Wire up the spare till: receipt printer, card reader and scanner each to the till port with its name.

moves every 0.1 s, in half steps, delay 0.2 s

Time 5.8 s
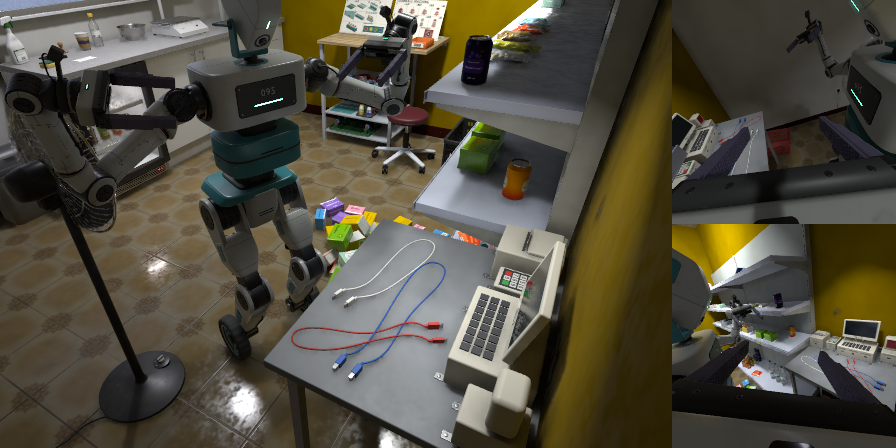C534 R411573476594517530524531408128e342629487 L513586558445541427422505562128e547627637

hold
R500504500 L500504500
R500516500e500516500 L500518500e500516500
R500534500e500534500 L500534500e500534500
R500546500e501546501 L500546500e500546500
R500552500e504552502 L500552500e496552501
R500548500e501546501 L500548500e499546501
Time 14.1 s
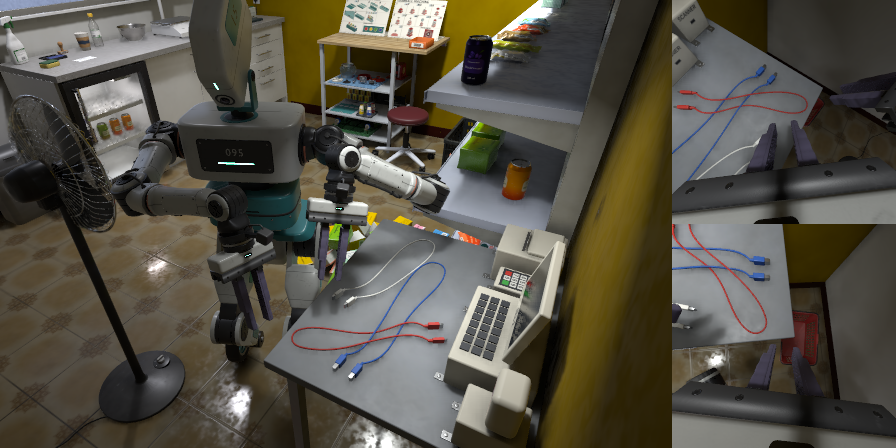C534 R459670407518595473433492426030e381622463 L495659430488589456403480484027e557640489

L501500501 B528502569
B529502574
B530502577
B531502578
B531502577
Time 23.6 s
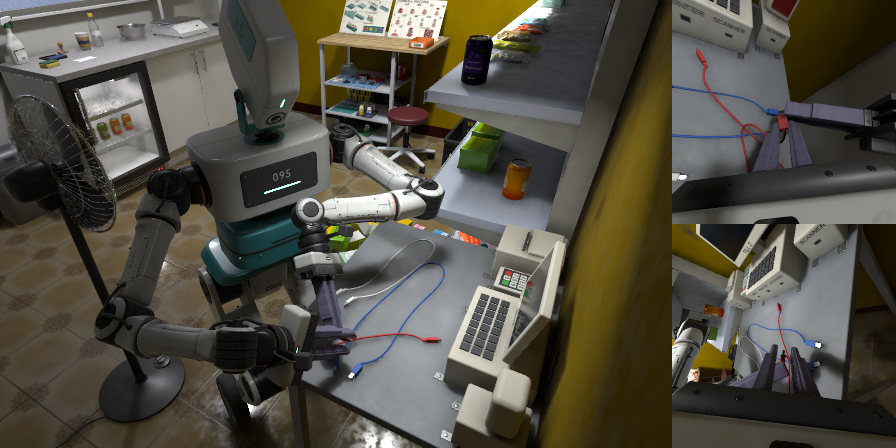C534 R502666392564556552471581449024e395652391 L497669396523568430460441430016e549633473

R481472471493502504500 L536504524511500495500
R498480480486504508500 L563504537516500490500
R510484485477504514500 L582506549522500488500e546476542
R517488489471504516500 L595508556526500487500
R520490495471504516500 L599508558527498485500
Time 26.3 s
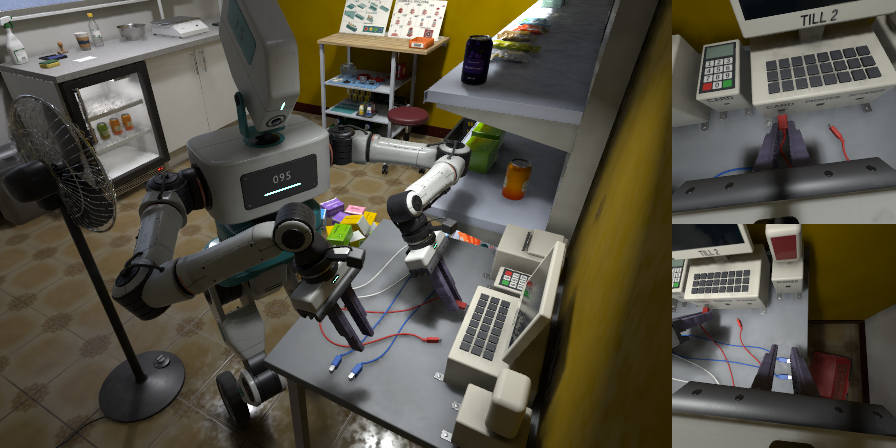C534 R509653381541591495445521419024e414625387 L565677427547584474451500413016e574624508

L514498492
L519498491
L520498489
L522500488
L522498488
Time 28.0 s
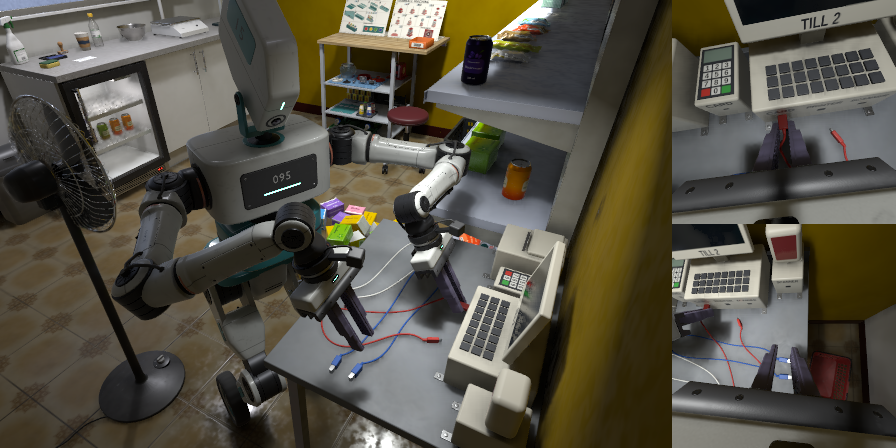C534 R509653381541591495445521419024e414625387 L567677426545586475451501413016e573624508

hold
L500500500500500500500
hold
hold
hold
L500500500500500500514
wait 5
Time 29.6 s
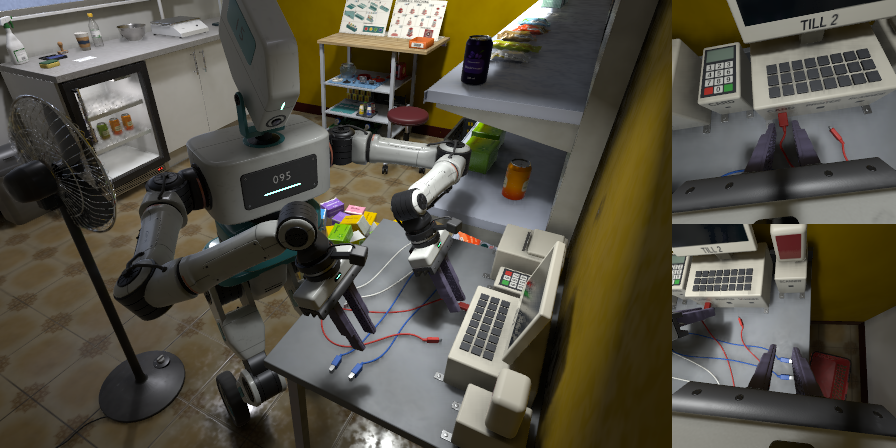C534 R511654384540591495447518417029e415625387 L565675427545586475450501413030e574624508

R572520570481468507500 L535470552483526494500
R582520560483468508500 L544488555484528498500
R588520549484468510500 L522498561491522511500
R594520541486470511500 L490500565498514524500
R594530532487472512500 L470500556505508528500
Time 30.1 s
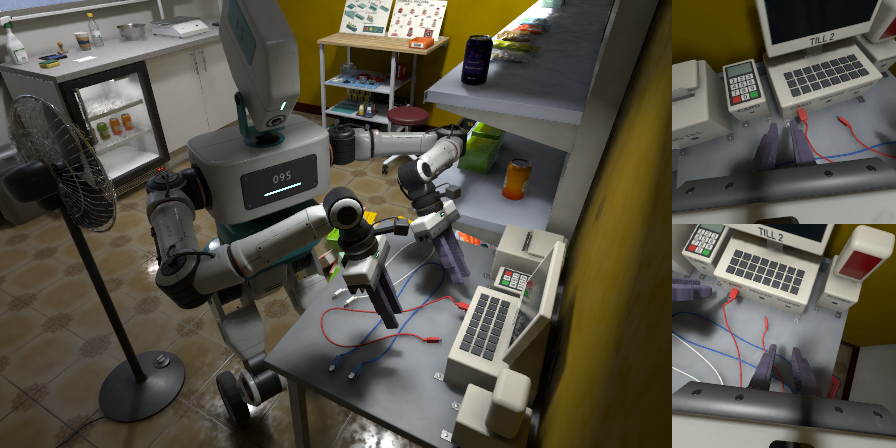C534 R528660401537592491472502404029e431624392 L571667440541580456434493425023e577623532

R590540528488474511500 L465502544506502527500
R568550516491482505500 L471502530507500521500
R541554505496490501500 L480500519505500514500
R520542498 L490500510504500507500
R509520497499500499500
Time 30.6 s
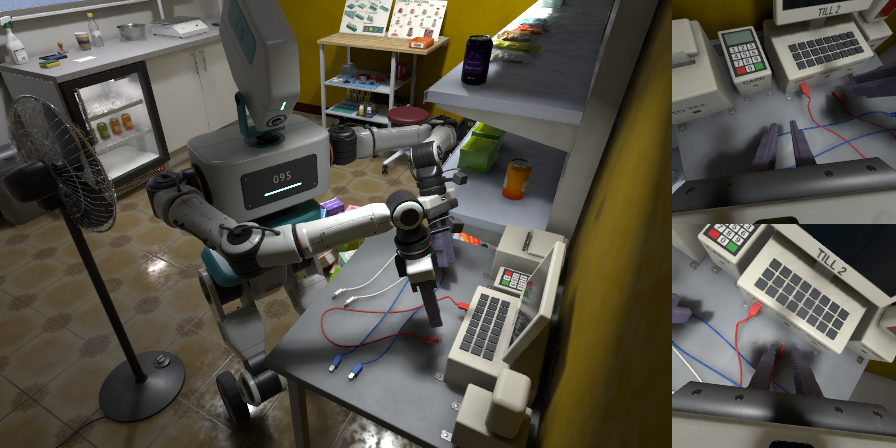C534 R550670409530595489494490401029e455621408 L564667452520588457433480428023e575622550

R501504499
hold
hold
hold
R503512500500500500490
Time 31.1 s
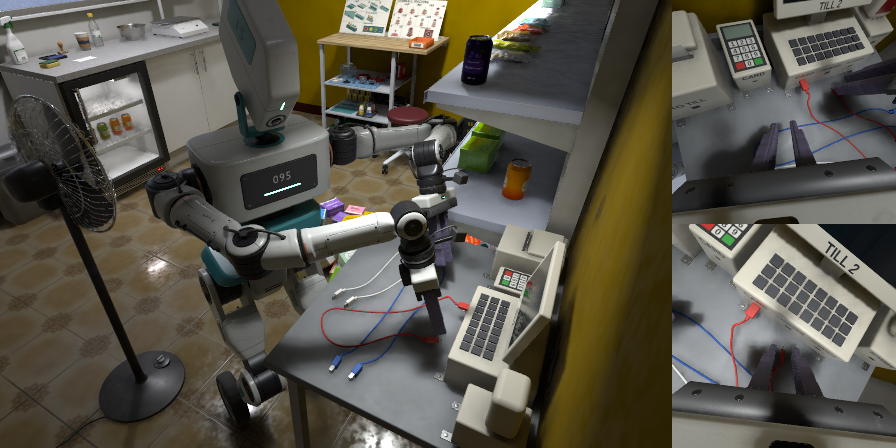C534 R551674408530595488495490401029e457623410 L563667453518589458434480428023e575622551

R504522499
R506528497500502500500
R506530497
R506528497
R507522496
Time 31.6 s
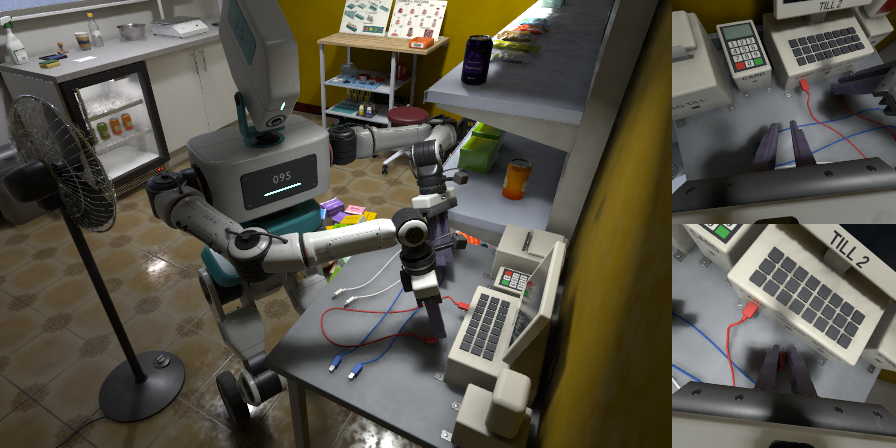C534 R552679408530595488494490401019e457625410 L563667453518589458434480428023e575622551

R506514497
R501508499
hold
R500500500
hold
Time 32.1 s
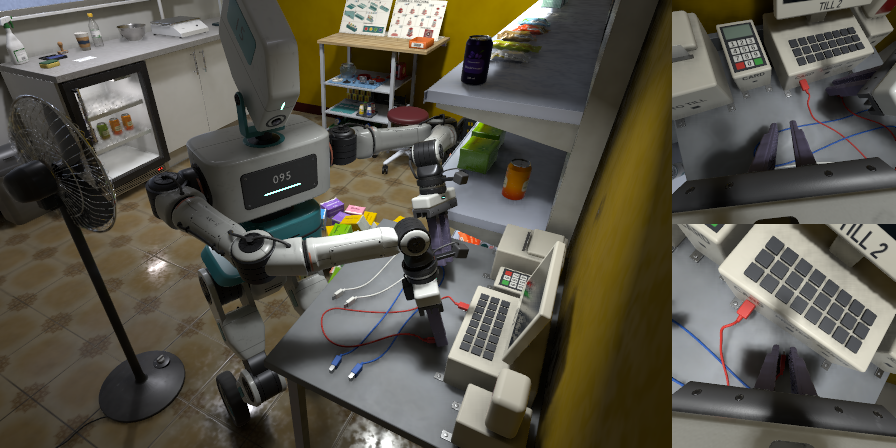C534 R553683408530595488494490401019e458628412 L563667453518589458434480428023e575622551

R500500500500500500481
hold
hold
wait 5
R496474498503500497500 L481496480496494504500
R487450498507500496500 L459490459493490510500e510494458
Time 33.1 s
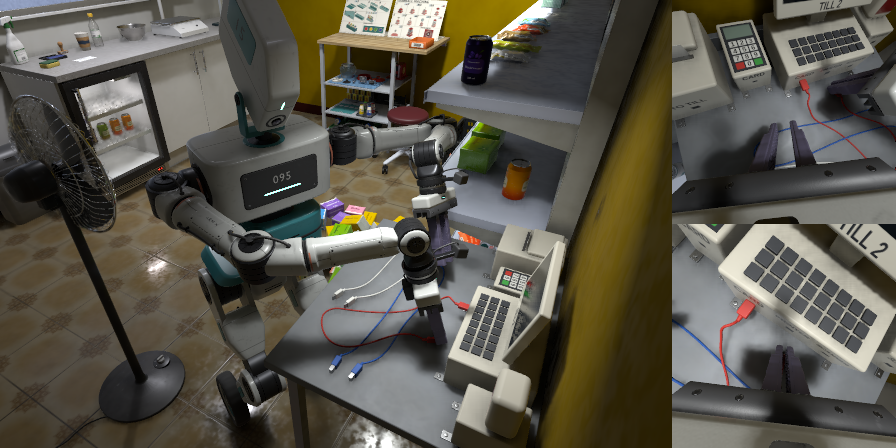C534 R553683408530595488494490401007e458628411 L563667453518589458434480428023e575622551

R463450493516500488500 L439486442490486512500e512490434
R444466493525500479500 L428484430487484515500e510492421
R432480490530498477500 L423484424485482517500
R432490493532498478500 L423482424485482517500
R439496497534500484500 L424482426484482515500
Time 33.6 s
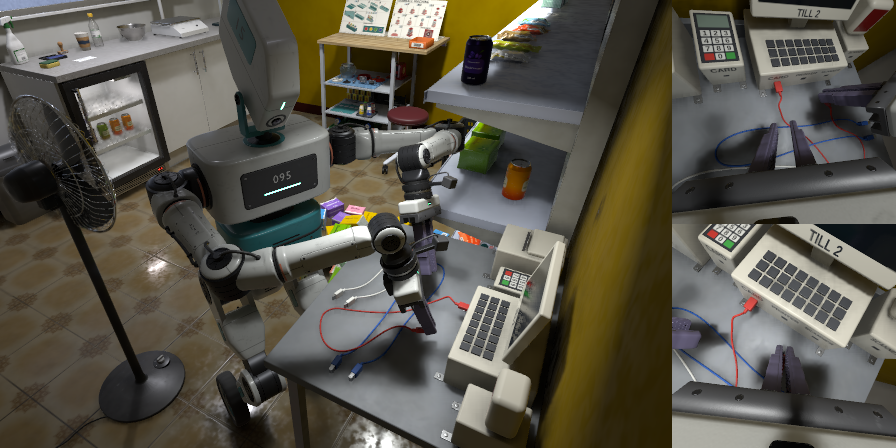C534 R545673406541591500493503400007e447628401 L549664439514587452445467423023e577621537

R448496500537498490500 L424482426483482517500
R459494506538498497500 L424486434481478515500e484496416
R470492512538498502500 L428490447480476514500
R478490515538498508500 L437494469477474508500
R486490514537498509500 L448500489479472504500
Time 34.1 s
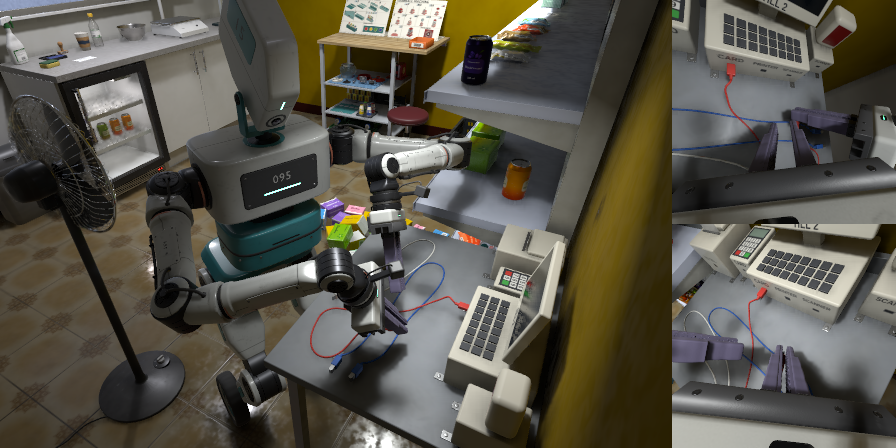C534 R530671406551581529496536407007e425639391 L528660420513580442466448422023e575620512

R488490517535496511500 L459506503479470501500
R488490517534496512500 L467510509477470499500
R490492512529498511500 L480516505482476498500
R493494510522498509500 L490522496489484500500
R496496504514500506500 L497518491494492500500
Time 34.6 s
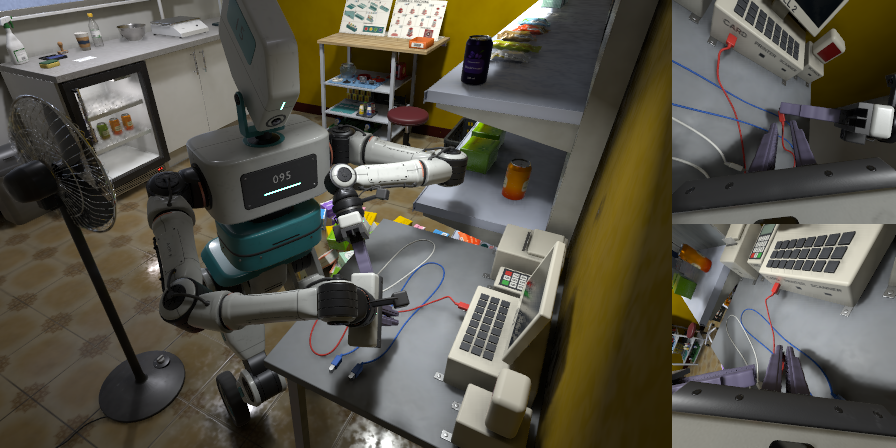C534 R526668410542571557493565424007e428641393 L516661418528567431487432428023e567622494

L502510493
hold
R500500500
hold
hold
L506508489
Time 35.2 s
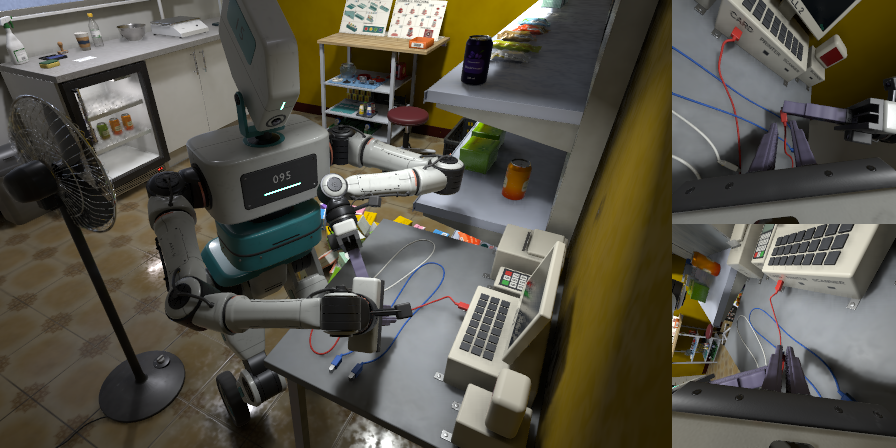C534 R526668411539567562491571430007e431641394 L516664417532565431491429430023e565626489

L510516479
L512522475e504502504
L510520479e499504501
Re503504503 L507512485e501506501
L503508492
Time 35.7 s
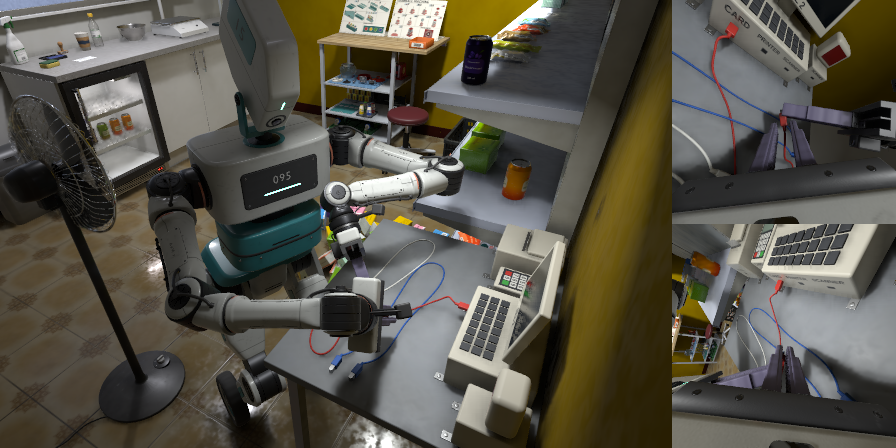C534 R526668411539567562491570430007e431641394 L518668412532565431491429430023e565626490

hold
hold
L500500500499498501477
hold
L500500500500500500500
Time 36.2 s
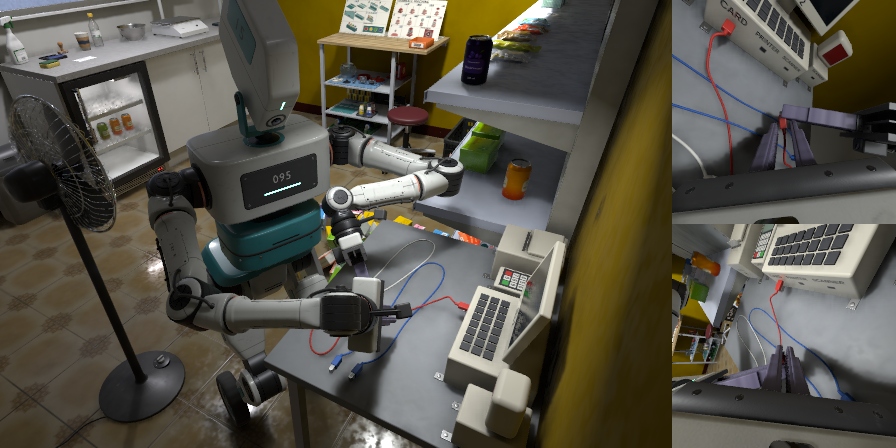C534 R526668411539567562491570430007e431642394 L519669411532564431491429430023e565627490

hold
hold
R500500500500498500500
hold
hold
R500502500500500500516
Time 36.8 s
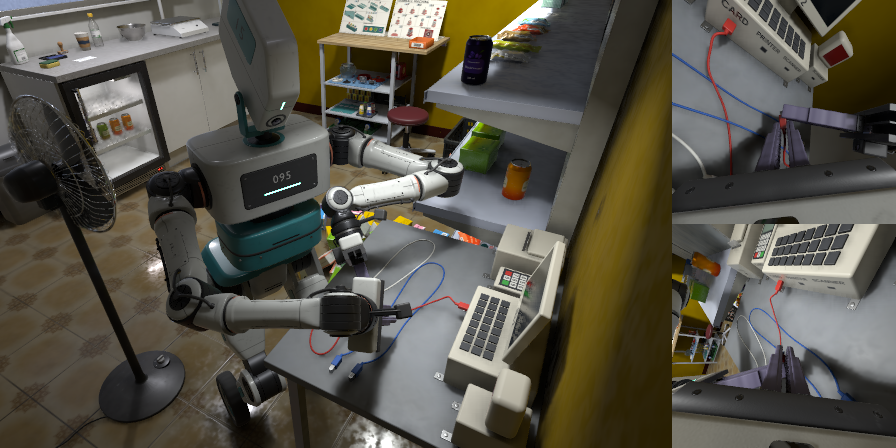C534 R526668411539567563491571430007e431642394 L519669411532564431492429430012e565628490

hold
hold
R500500500
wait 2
R499498499
R495490491
R491478479
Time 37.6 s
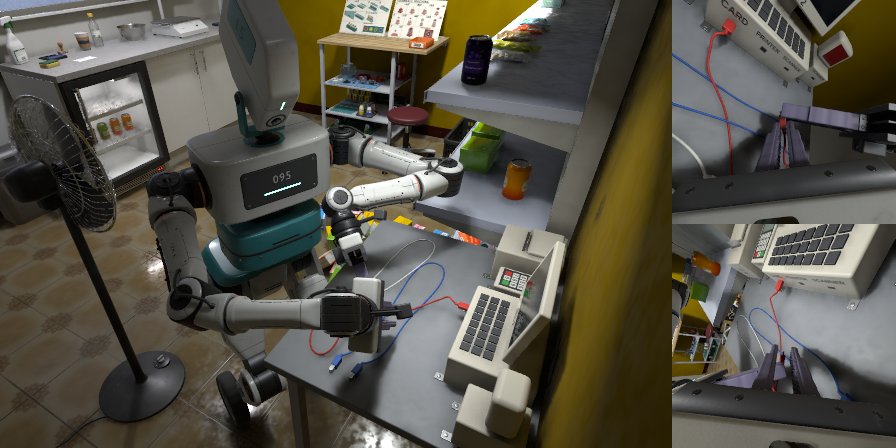C534 R526668411539567563491571430023e431642394 L519669411532564430492429430012e565627490

R485464467
R481456460500500500511 L503502503503502500500
R483464464500506503500 L517502509504508499500
R485478476498514507500 L536502515509514497500
R486492491497524511500 L555504523513522496500
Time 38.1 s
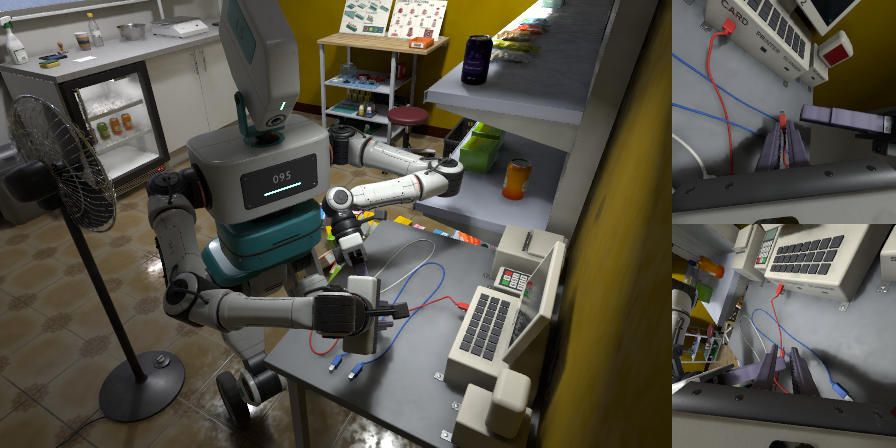C534 R523661404539567563491571430023e431637393 L519669411532565431491429430012e565627490

R486504500495530515500 L566506529516528496500
R486512505497534517500 L570506530516530496500e537482611
R486512508497534517500 L571504532516530496500e526480603
R484514507497534517500 L573504536519528493500
R487514504495534515500 L575504542520524492500
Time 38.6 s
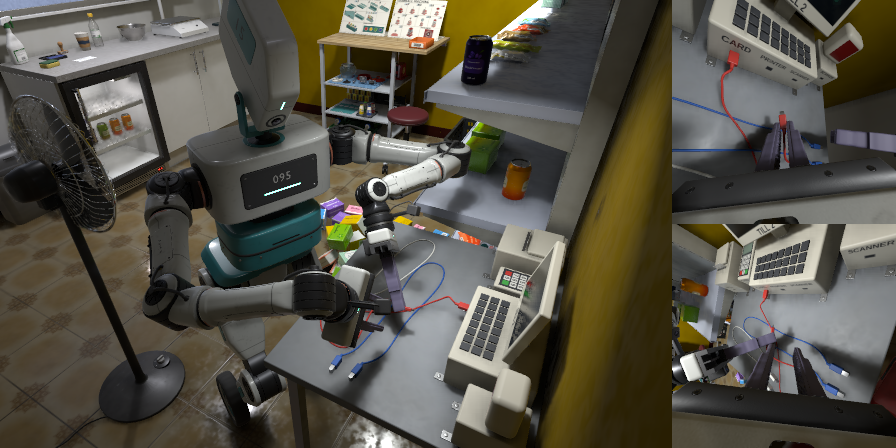C534 R519659402545574551467566433034e422636390 L534670417520572433473439426012e575624513

R487512504495534515500 L577506549524516488500
R486510502495534515500 L574506554527510485500
R484508498494534514500 L568506557530504482500
R486508497494534514500 L564506561530500482500e498480513
R486506494494534514500 L562504560530498480500e500482508
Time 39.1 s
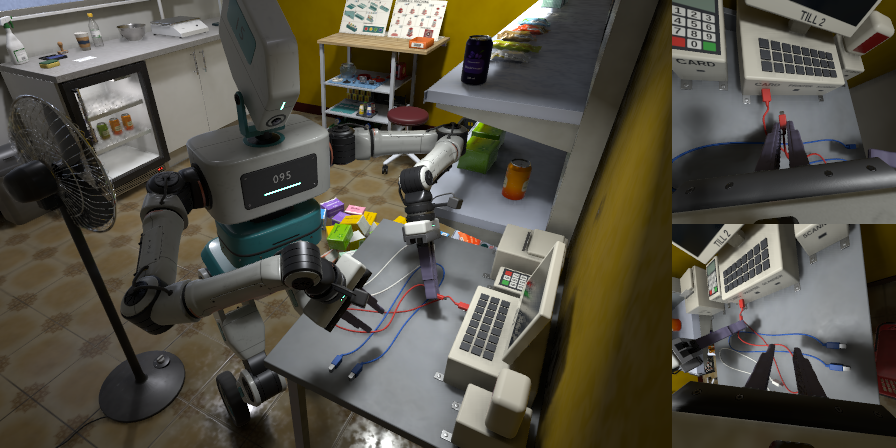C534 R515662403547582532438556445034e414635387 L554672430515583446455457422012e577621533

R483506494494534514500 L562504560529496481500e498486504
R483504494493534515500 L569508553530496482500
R485504493493534515500 L577514543527496482500
R485502493494534514500 L569520520519498488500
R482502492493534513500 L554522499510500493500
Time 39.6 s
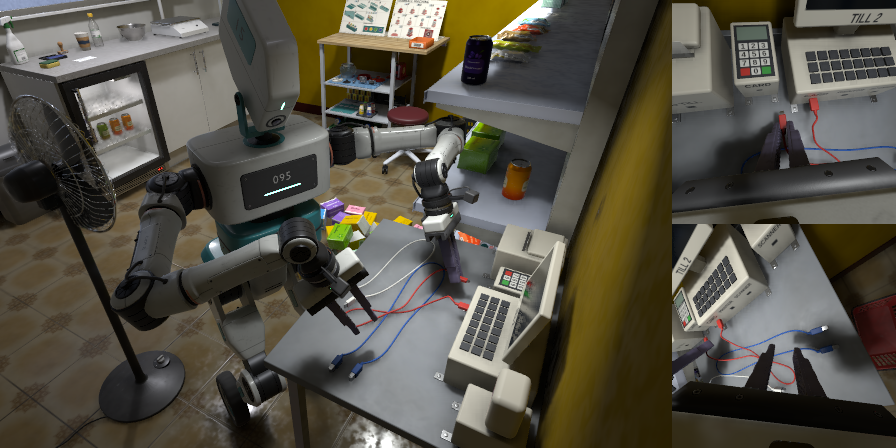C534 R510664402543590512417544466034e412631387 L571673446529591471451488413012e577617535

R480500491491536514500 L533514491
R480500491491536514500 L511506495
R482500490493534513500
R480500491493534513500 L500500500
R480498491491536511500
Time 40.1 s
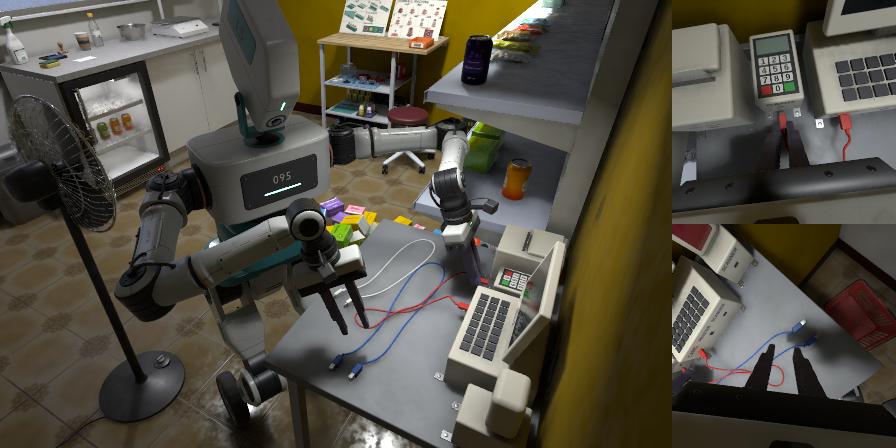C534 R506664399532595492405531494034e416625387 L583677447535592480451499413012e577618534

R479498492491534511500e515470505
R479498490491534511500e517460506 Le500498500
R479500490491536511500e518458508
R478504491491536511500e518450510
R476512489491534511500e517454512
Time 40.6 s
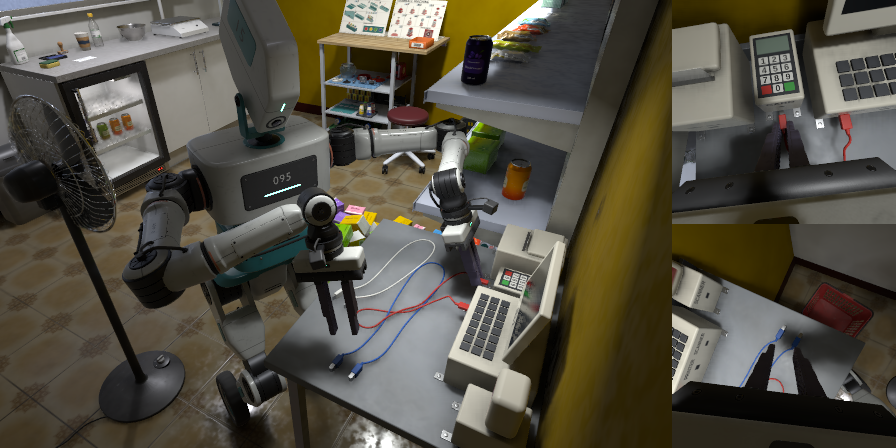C534 R500664396516596477405522523034e421618388 L583677447535591480451499413012e577618534

R480524488493530510500e513478507
R485538487496524507500e511502503
R492540488498514504500
R499532493499504501500
R500518497
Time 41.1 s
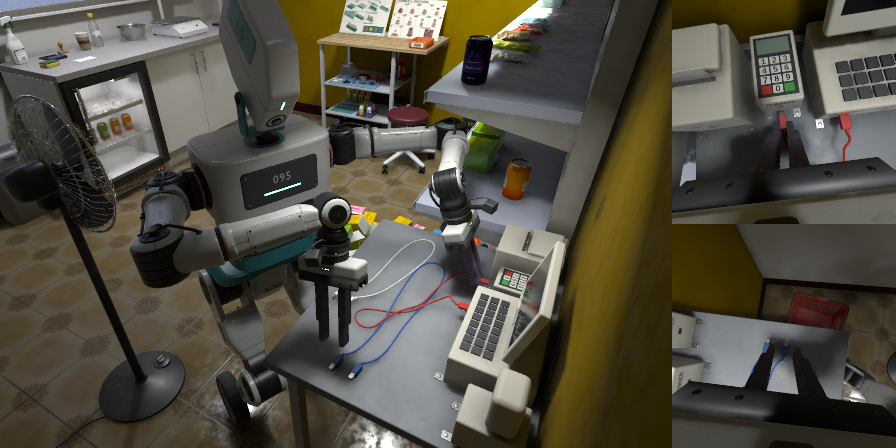C534 R495669393499595467414516549034e425611390 L583677447535591480451499413012e577618534

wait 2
R500500500
hold
L503500497
L504498496
L506498494
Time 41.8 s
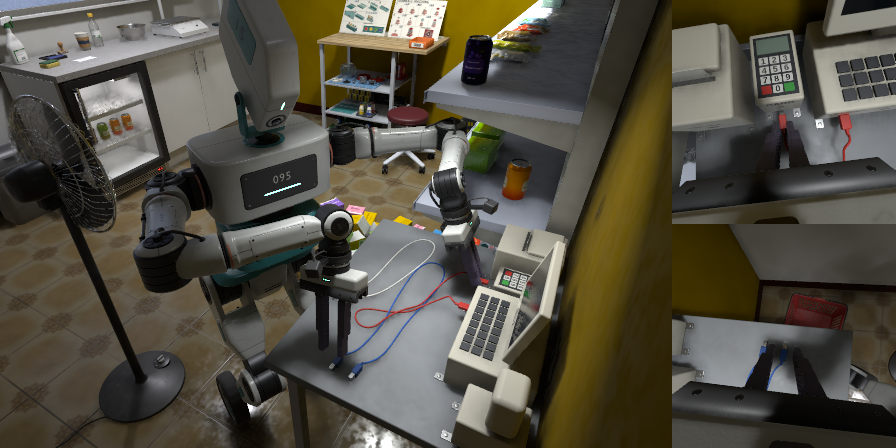C534 R494674392498594467415516550034e425613390 L583677447535591480451499413012e577618534

L509498495
L510500493
L510500493
L513500493
L514500492
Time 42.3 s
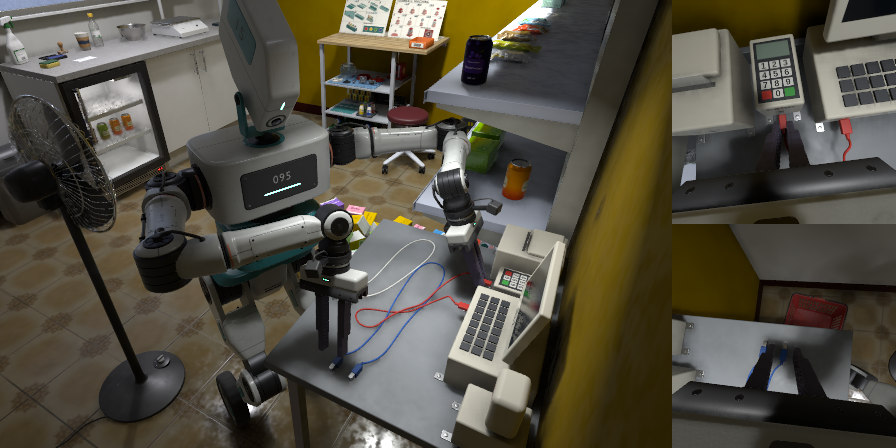C534 R494674392498594467415516550034e425613390 L585677446535592480451499413012e577618533

L519500491
L520500489
L522500488
L522500488
L527500485
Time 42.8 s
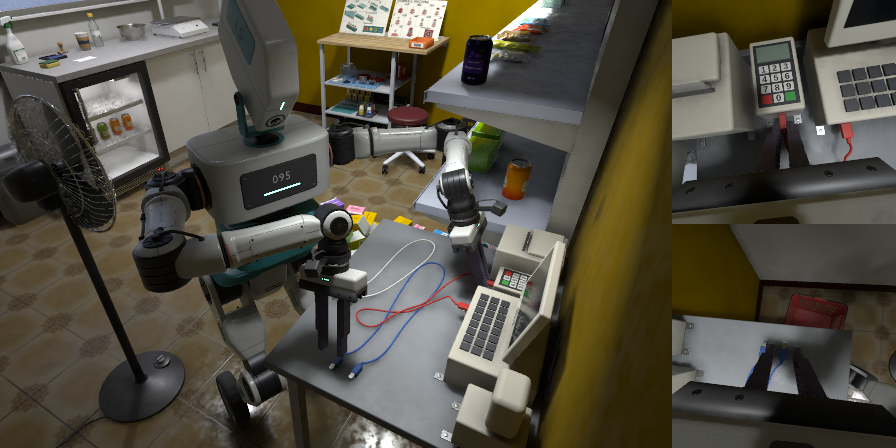C534 R494674392498594467415516550034e425613390 L586677445534592481451500413012e577618532

L530502482
L503504497500500500500
hold
hold
hold
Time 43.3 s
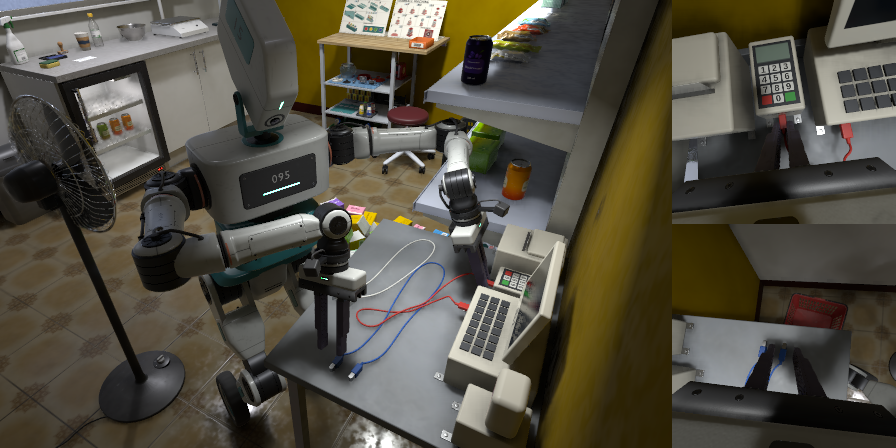C534 R494674393498594467415516550034e425613390 L586677445532593482451500413012e577618531

hold
hold
L500504500
L497504500
L496504501
hold
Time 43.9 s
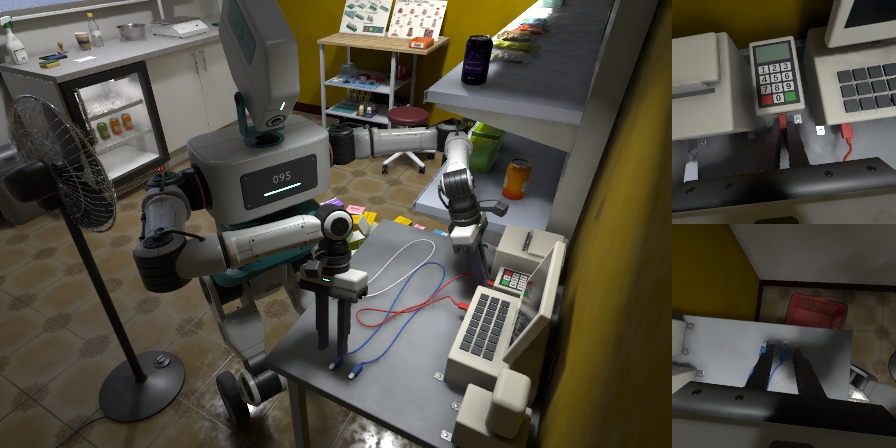C534 R494674392498594467415516550034e425613390 L586677445533592481451500413012e577618531

hold
L500500500500500500500
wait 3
R500510497500504500490 L500500500500500500514
R497522494500508500500
R497528491500510500500
R499528490500508500500
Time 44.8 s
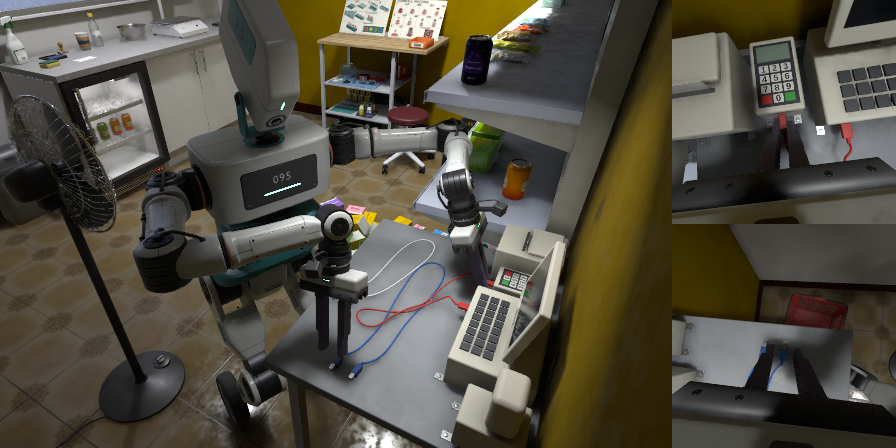C534 R494674392498594467416516551034e425613390 L586677445534592481451500413012e577618532

R500526492
R499522493500502500500
R499516496
R500510497
hold
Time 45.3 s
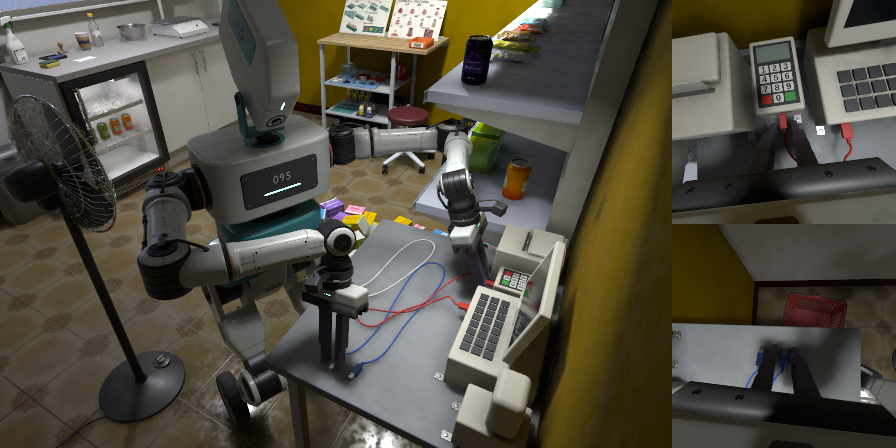C534 R494681390496594467419516556024e425617390 L586677445534592481451500413026e577618532

hold
R500498500500500500476
hold
R500500500
hold
hold
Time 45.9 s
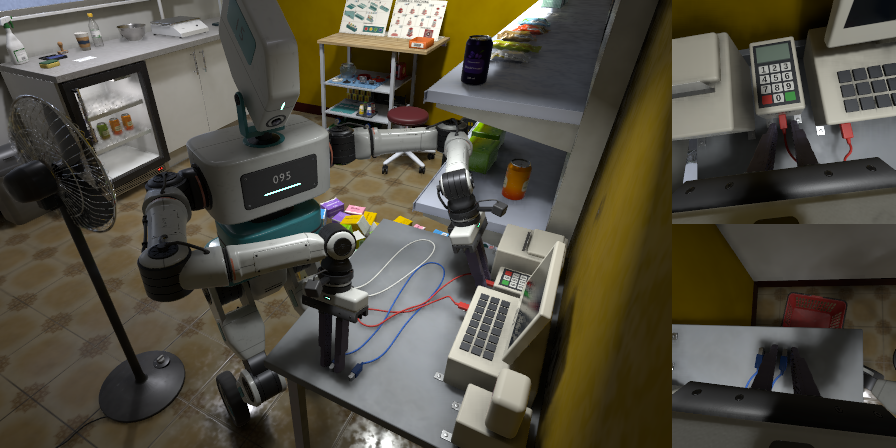C534 R494683389495594467419516556024e425617390 L586677445534592481451500413026e577618532

hold
hold
hold
R504476504499498499500 L486480508500500503500
R512452510499494496500 L473460521497502503500
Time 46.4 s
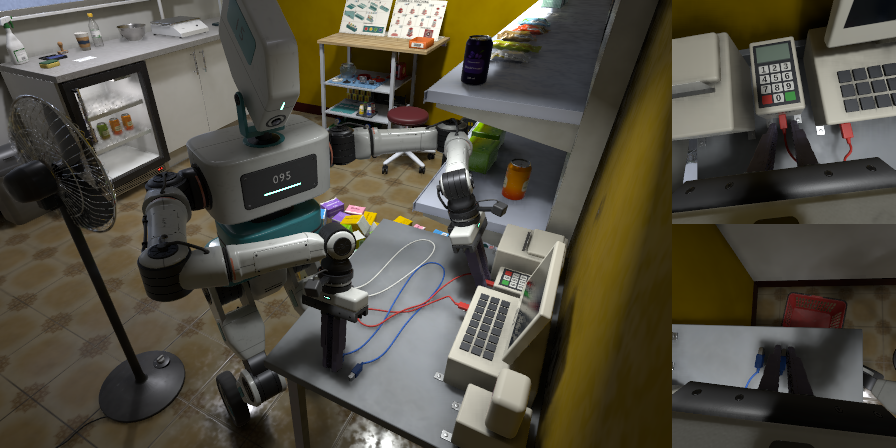C534 R494683390495594467419516556012e425617390 L586677445534592481451500413026e577618532

R526448525497484489500 L462452536487508504500
R541462538496476482500 L461458549479514507500
R550476547496472479500 L466474551474516508500
R551488548498470477500 L472490546471518511500
R551496548498470477500 L471500536474520513500
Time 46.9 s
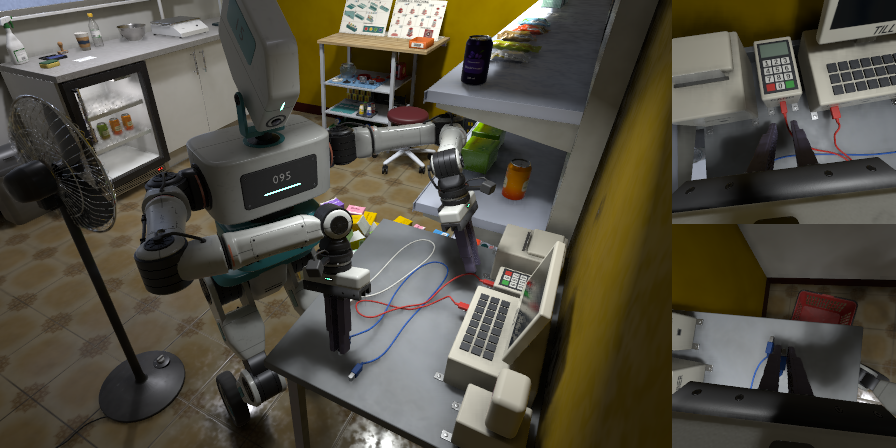C534 R500673394507594465415524547012e425613390 L579668452530591471447491416026e576618544

R551496548496470479500 L467498526476522515500
R551494548496470479500 L460498510480522516500
R551494548498470477500 L456496497483524519500
R548494548499472479500e499508499 L451494486487526521500
R550494549496472479500 L450494479488528520500
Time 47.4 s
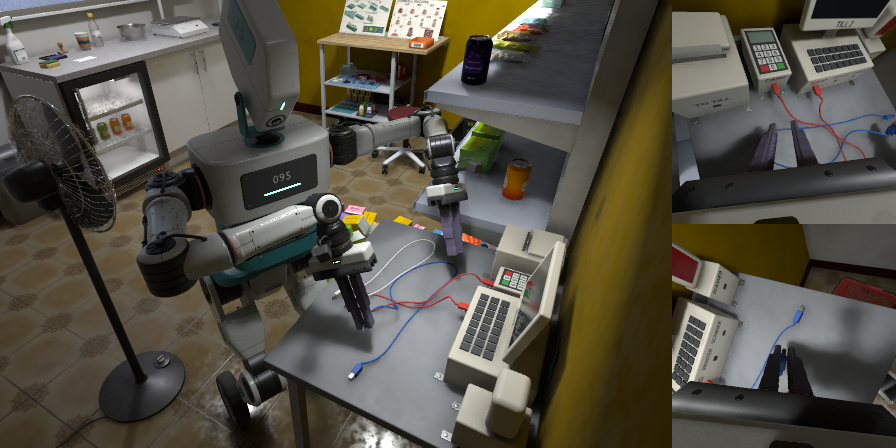C534 R513671408535588468412542521012e426616390 L570666461512584446435466432026e567622571

R550492549496470479500 L447494473491528520500
R548494551498470477500 L446492469492528521500
R548492551498470477500 L444490467492528521500
R547492549496470479500 L446490469492528521500
R540494542496476482500e506516500 L444492467490528521500
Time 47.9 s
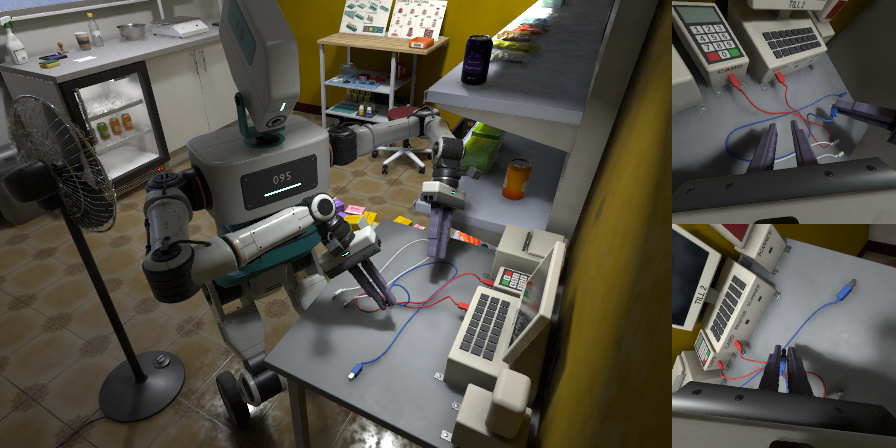C534 R527669421559578479420560496012e427620390 L556664455482577439429447454026e567623570

R530496535499482484500 L443496466491526520500
R516496520500488492500 L448504469493522515500
R507500507500494497500 L458510471495516513500
L474510481
R500500500 L489506491499502501500
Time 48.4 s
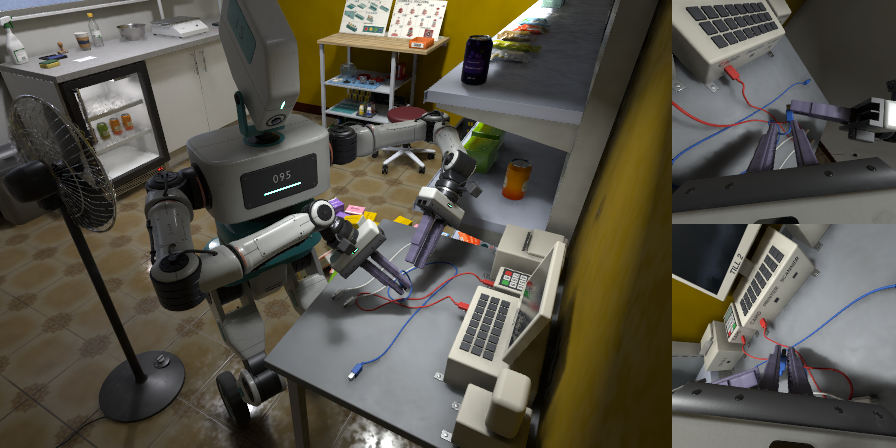C534 R536668432573568491432570480012e428624391 L541663446454566441431431477026e572623560

hold
hold
L492510494
L482518487
L481522483e508498482
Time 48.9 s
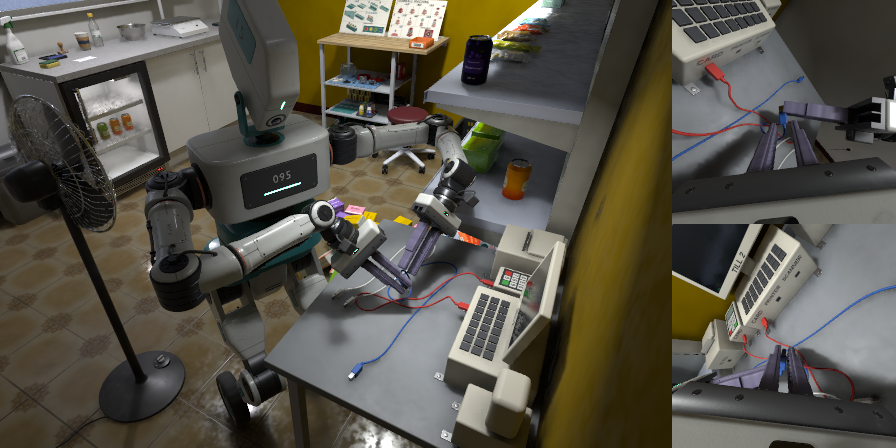C534 R536668432573568491432571479012e428624391 L538665443450564442432429480026e573623557

L485520484500498500500e506498480
L489512488e505500487
L493508493e503500492
hold
hold
